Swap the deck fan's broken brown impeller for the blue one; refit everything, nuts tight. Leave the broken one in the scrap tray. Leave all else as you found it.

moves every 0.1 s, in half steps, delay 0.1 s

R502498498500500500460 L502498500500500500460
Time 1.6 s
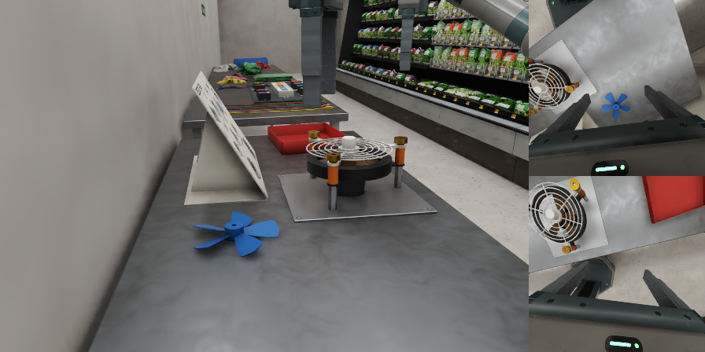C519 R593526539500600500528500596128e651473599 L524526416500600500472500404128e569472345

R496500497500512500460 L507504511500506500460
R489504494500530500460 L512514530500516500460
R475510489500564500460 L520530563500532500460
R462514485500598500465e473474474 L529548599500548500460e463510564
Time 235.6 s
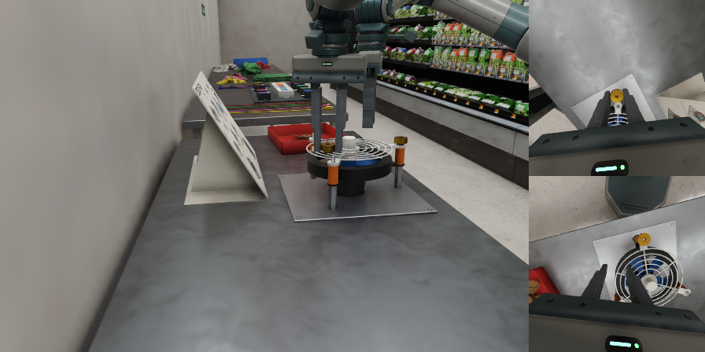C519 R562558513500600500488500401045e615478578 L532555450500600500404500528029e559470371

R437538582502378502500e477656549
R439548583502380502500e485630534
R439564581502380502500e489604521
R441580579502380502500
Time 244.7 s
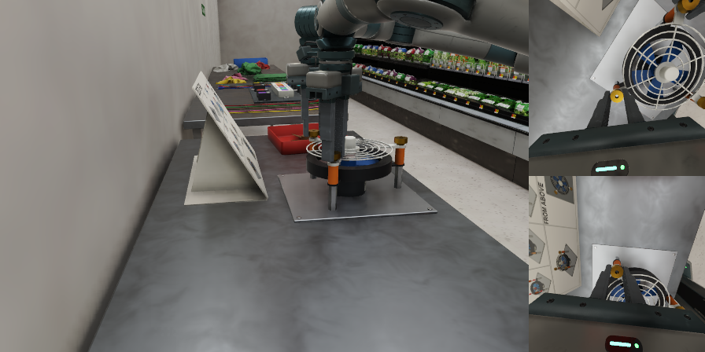C519 R531563514500600500598500482027e598497567 L536563462499600501580500560029e550487378

R502502498500650500500 L503502496498652500500
R502500498500650500500 L503502496498652500500
R502500498500652500500 L503500496498652500500e492528503
R502500498500652500500 L503500496498652500500
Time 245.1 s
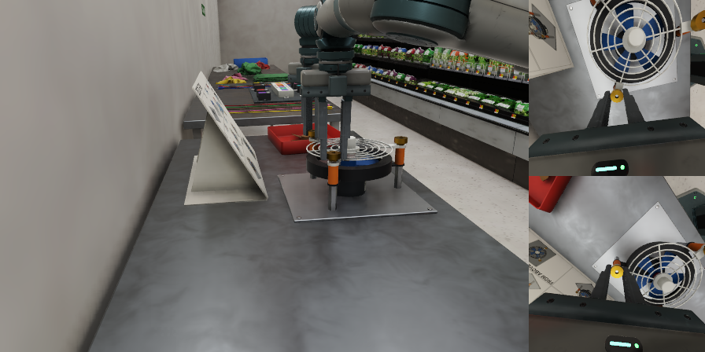C519 R531563514500600500552500414027e598494566 L536563462500600501598500479029e549492377

R504500499500652500500e501478492 L503500496498650502500
R504500499500650500500 L503500496498650502500
R504500499500650500500 L502500498500650502500
R504500499500650500500 L502500498500652500500
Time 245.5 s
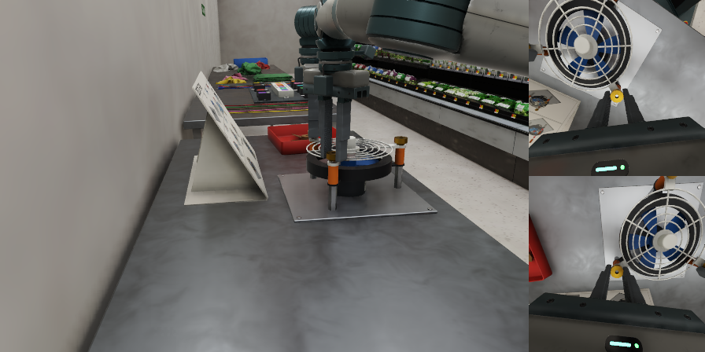C519 R531563514500600500469500405027e599490566 L536563462500600500549500413029e548496377

R504500499500650500500 L500500498500650500500e494526503
R502500498500650500500 L500500498500650500500
R502500498500648500500 L502500498500650500500
R502500498500650500500e500472482 L502500498500650500500e496520503
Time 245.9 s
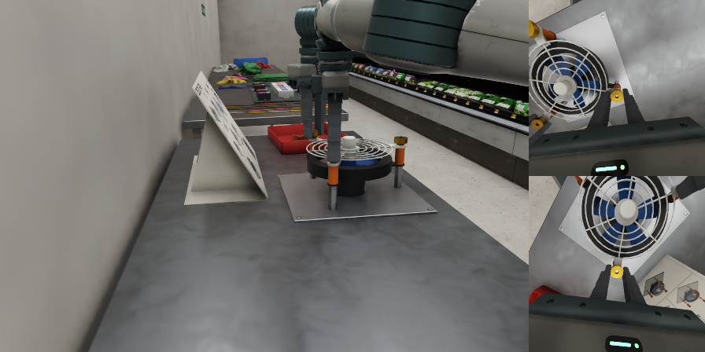C519 R531563515500600500408500460027e600486565 L536563462500600500466500406029e547500377

R502500498500650500500 L502500498500650500500
R502498498500648500500 L502500498500648500500
R502498498500616500500 L502500498500616500500
R502498498500570500500 L502498498500570500500
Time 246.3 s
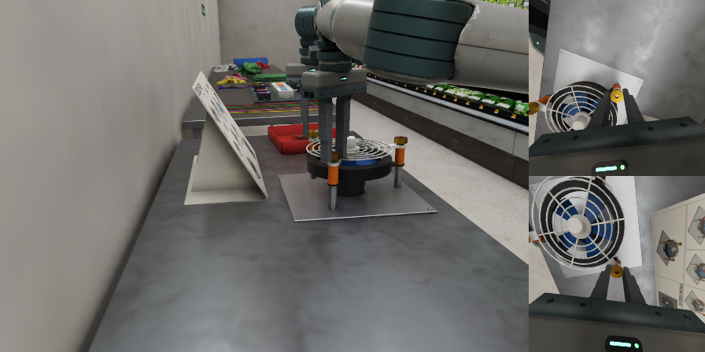C519 R531563515500600500408500539027e601481562 L536563462500600500409500459029e546503377

hold
hold
hold
hold
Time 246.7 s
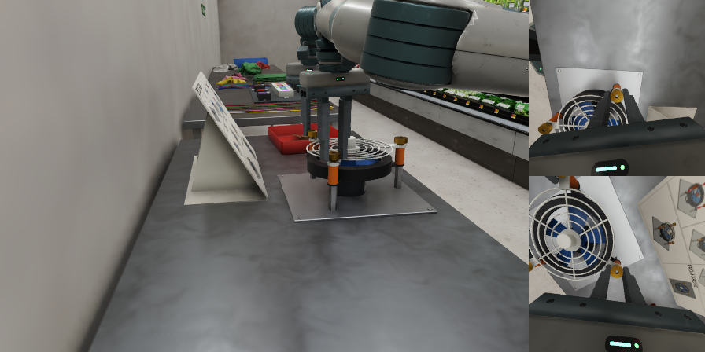C519 R531563515500600500414500551027e601480562 L536563462500600500404500472029e546503377

R502500498500500500513 L502500500500500500511
hold
hold
R502498500 L502498500
R502498500500486500534 L502498500500486502534
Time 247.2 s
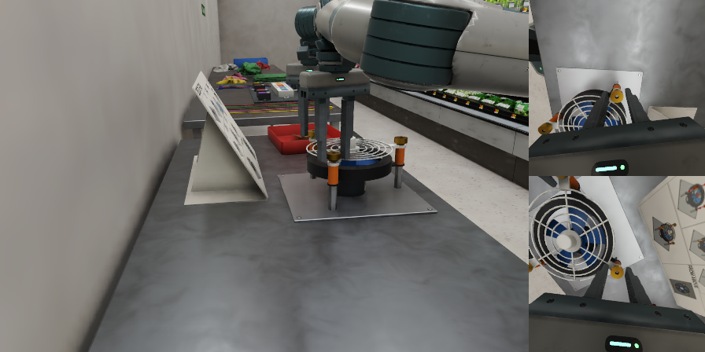C519 R531563514500600500414500551040e601480562 L536563462500600500404500472040e546503377

R502498500500444500500 L502498500500444502500
R502498500500398500500 L502498500500400500500e502488502
R502498500500368500500 L502498500500368500500
R502498500500354500500 L502496500500354500500
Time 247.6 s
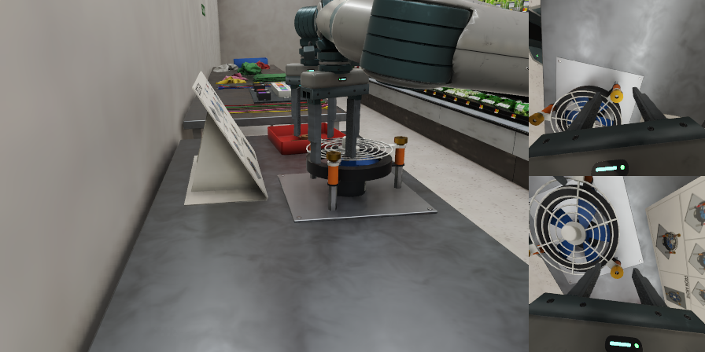C519 R531563514500600500402500519074e600483563 L536563462500600500419500441074e546502378

R502498500500350500500 L502498498500350500500e504480501
R502498500500350500500 L502498498500350500500
R502498498500350500500e493528505 L502498498502350500500
R502498498500350500500 L502498498502350500500
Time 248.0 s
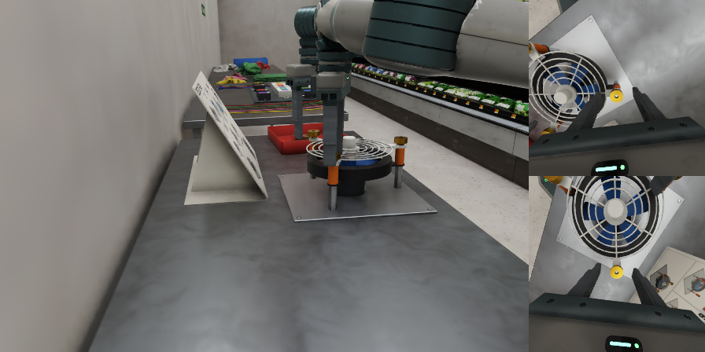C519 R531563514500600500421500439074e599488565 L536563462500600500490500400074e547498377

R502498498500350500500 L502498500502348500500e504482503
R502498500500348502500 L502498500500348500500
R502500500500348500500 L502498500500348500500
R502500500500348500500 L504498501500350500500e505476505
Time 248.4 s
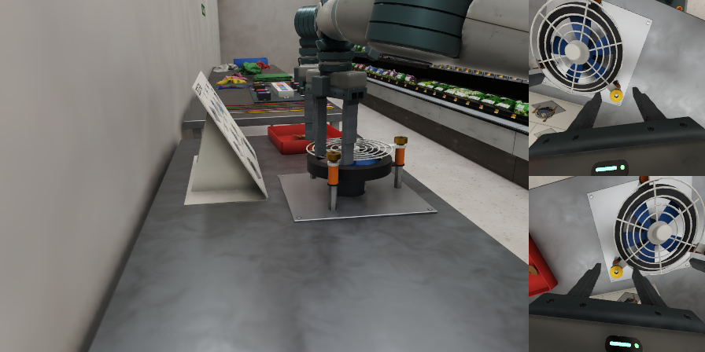C519 R531563514500600500494500400074e599492566 L536563461500600500569500428074e548495378

R502498500500350500500 L502498500502350500500
R502498500500350500500 L502498498502350500500
R504498501500350500500e496520501 L502498498502350500500e505478505
R502498498500350500500 L502498498500350500500
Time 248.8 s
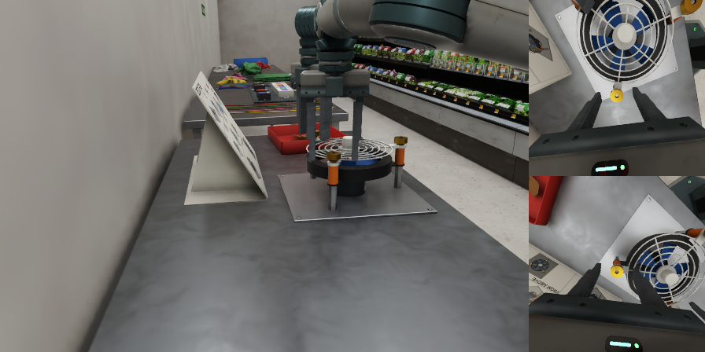C519 R531563514500600500572500430074e598496567 L536563462500600500600500505074e549491377

R504498499500348500500 L502498500500348500500e509470509
R504498499500348500500 L502496500500348500500
R502498500500348500500 L504498501500348500500
R502498500500350500500 L502496500500350500500
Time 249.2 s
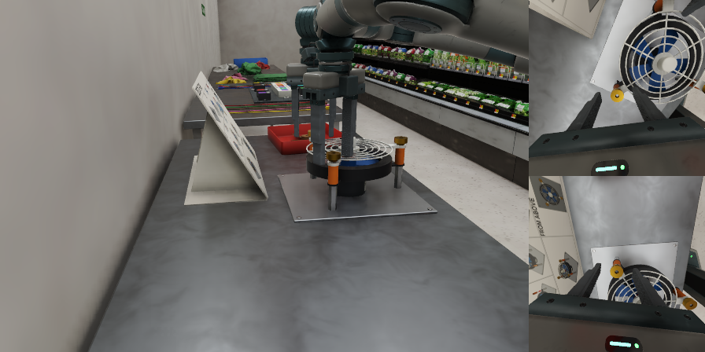C519 R531563514500600500600500509074e598499568 L536563462500600500562500579074e551485378

R502498500500350500500e494516497 L502498500500350500500e509470509
R502498500500364500460 L502498498500364500460
R502498500500406500460 L502498500500406500460
R502500500502450500460 L504498499500450500460
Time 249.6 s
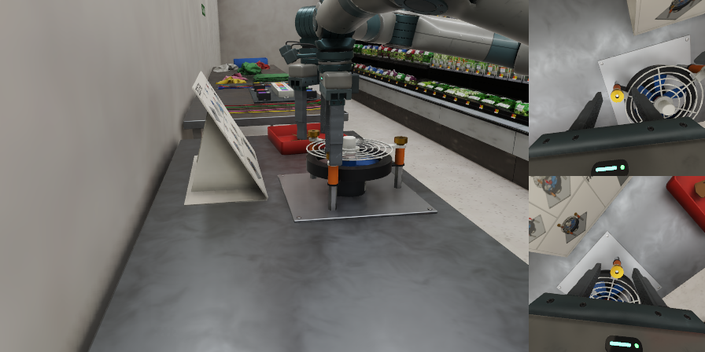C519 R531563514500600500562500578060e598501568 L536563462500600500485500599038e552481379

R502500498502482500460 L502498500500482502466
R502498498500496500466
R502498498500500500500
R502498498500514500500 L502498498500514500500
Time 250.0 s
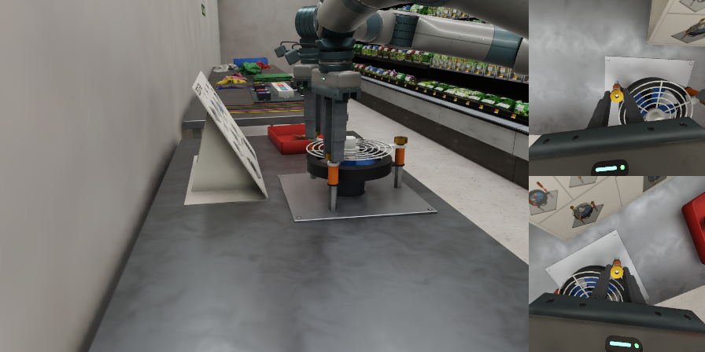C519 R531563514500600500551500586027e597501568 L536563462500600500472500596029e553480380

R502498498500556500500 L502498498500556500500
R502498498500600500500 L502498498500598500500
R502498498500630500500 L502498498500630500500e488532496
R502498498500642500500 L502498498500642500500
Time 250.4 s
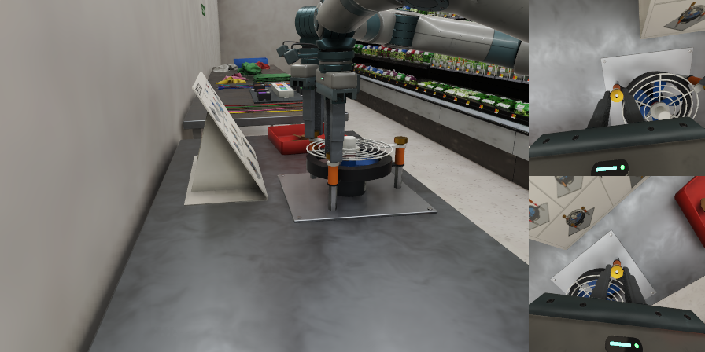C519 R531563514500600500577500564027e598500568 L536563462500600500505500600029e551483379

R502498498500648500500e501482494 L502498498500646500500
R502498498500648500500 L502498498500646500500
R502498498500650500500 L502498498500646500500
R502498498500648500500 L502498498500646500500e490532501
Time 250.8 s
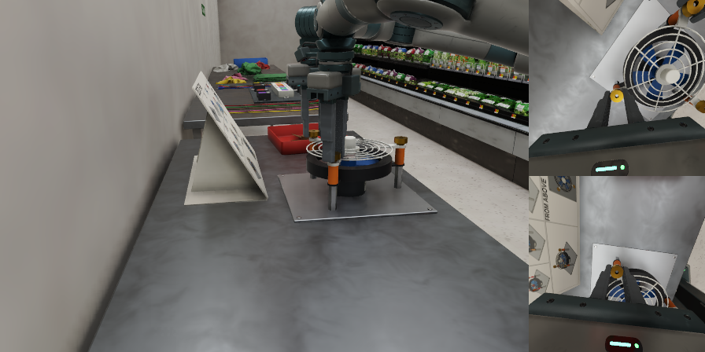C519 R531563514500600500599500487027e598497567 L536563462500600500577500564029e550488378

R502498498500650500500 L502498498500646500500
R502498498500648500500 L502498498500648500500
R502498498500648500500 L502498498500648502500e494524503
R502498498500648500500e499480490 L502498498500648502500
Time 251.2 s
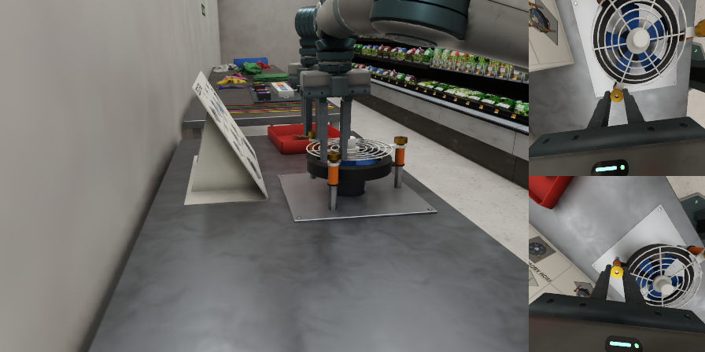C519 R531563514500600500556500417027e598494567 L536563462500600500599500486029e548493377

R502498498500650500500 L502498498500646502500
R502498498500650500500 L502498498500646502500
R502498498500650500500 L502498498500646502500
R502498498500648500500 L502498498500648500500
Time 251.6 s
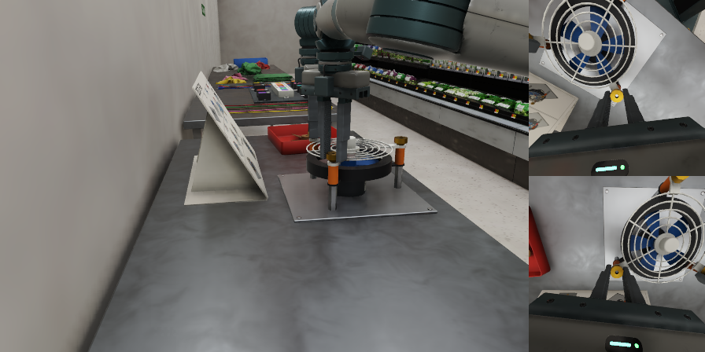C519 R531563514500600500475500403027e599490566 L536563462500600500557500418029e548496377

R502498498500648500500e502476488 L502498498500648500500e495522505
R502498498500648500500 L502498498500648500500
R502498498500650500500 L502498498500646500500
R502498498500650500500 L502498498500646500500
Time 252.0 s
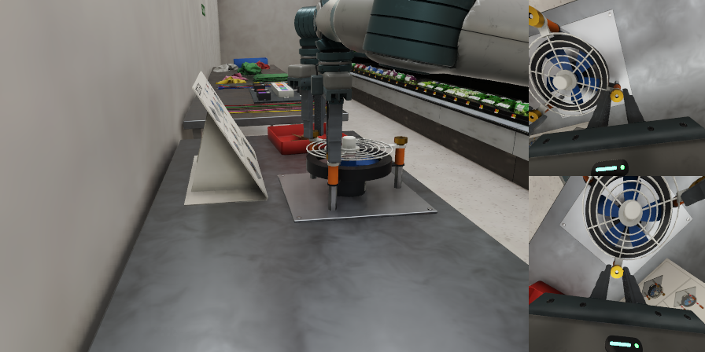C519 R531563514500600500411500454027e600486564 L536563462500600500477500403028e547500377

R502498498500650500500 L502500498500646502500e495520505
R502498498500648500500 L502500498500648502500
R502498498500638500500 L502500498500636502500
R502498498500598500500 L502498498498596500500
